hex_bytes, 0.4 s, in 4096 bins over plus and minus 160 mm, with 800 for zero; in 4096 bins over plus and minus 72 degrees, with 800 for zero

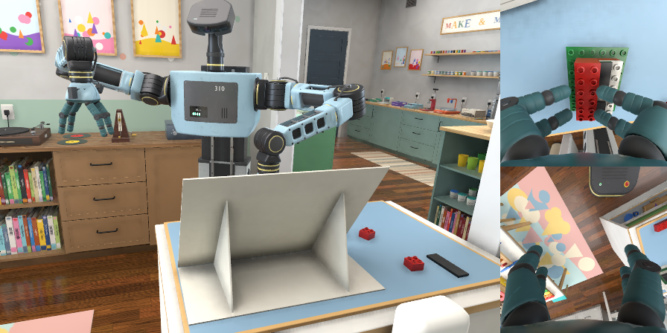R -466 187 993, 0 100 0, 98 0 -17, 112, tips 19 -66 131, 19 66 131, -19 66 131, -19 -66 131. L 57 407 906, 0 100 1, -100 0 -6, 29, tips 19 22 109, 19 -23 109, -19 -23 109, -19 22 109. Base. Camera 460, 1 27 96, 100 -3 0

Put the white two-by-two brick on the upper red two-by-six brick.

8048007FE8008008000008008008008008008008008008008008008008433B47847FC80B535A998008138148007ED8138007ED813800812813800800800
